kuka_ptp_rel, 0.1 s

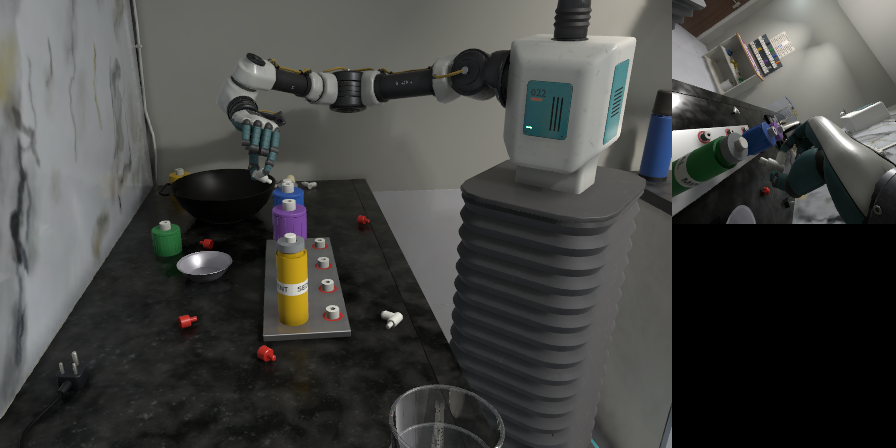R joints 18 78 89 139 -71 -89, 470 -406 194, 48 37 -80, 11 88 47, 18, tips 15 23 124, 15 67 125, 7 45 63, -10 42 57, -22 41 51. Torso joints 323. Base. Camera 1182 375 503, -71 -59 -37, -64 77 0

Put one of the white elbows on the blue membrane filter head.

PTP_REL {A1 1.02, A2 -0.83, A3 -0.35, A4 2.28, A5 -1.65, A6 -5.29}
GRIP(3.0)
